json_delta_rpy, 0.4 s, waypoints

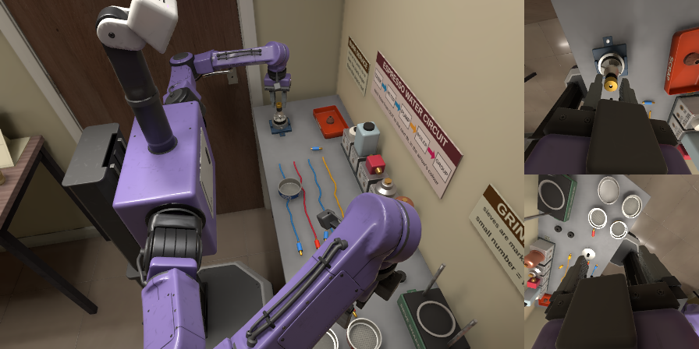R 399 -381 322, 0 0 -100, -77 -64 0, 94. L 381 490 118, 0 0 -100, 95 -32 0, 33. Base. Camera 259 -596 888, 1 68 -73, 99 -11 -9

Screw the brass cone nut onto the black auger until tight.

{"right": {"position": {"x": 0.1, "y": 0.2, "z": 0.3}, "rotation": {"roll": -0.2, "pitch": -0.1, "yaw": 0.2}}, "left": {"position": {"x": -0.6, "y": -0.1, "z": 0.6}, "rotation": {"roll": 0.0, "pitch": 0.0, "yaw": 36.8}, "grip": 0.00}, "base": {"forward": -0.2, "left": 0.0, "turn_left": 0.0}}
